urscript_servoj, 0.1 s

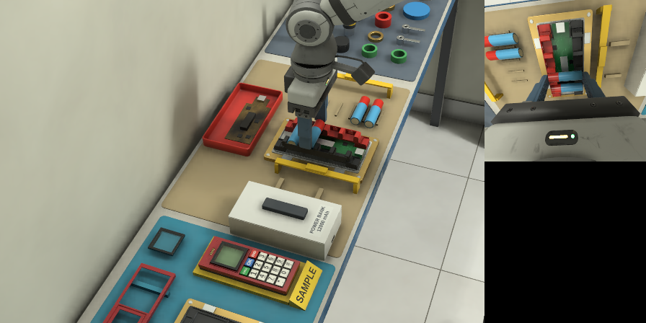R joints -4 31 92 0 57 9, 629 38 50, 0 0 -100, 10 100 0, 64. Torso joints 353. Camera 387 948 896, 28 -66 -70, -95 -32 -7
servoj([-0.0643, 0.5466, 1.6012, 0.0051, 0.9970, 0.1573])
rq_move(107)
set_torso([0.353])

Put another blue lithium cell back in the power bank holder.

servoj([-0.0642, 0.5512, 1.6032, 0.0052, 0.9911, 0.1569])
rq_move(130)
